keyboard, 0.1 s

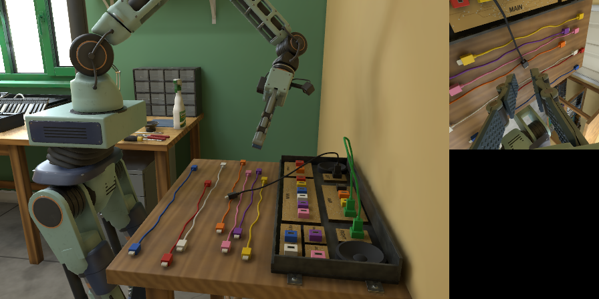R 86 249 914, -35 79 -50, -3 -54 -84, 24. Base. Camera 384, 0 29 96, 100 1 0

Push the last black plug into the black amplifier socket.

> a4 f5 s9 i4 q4 j8
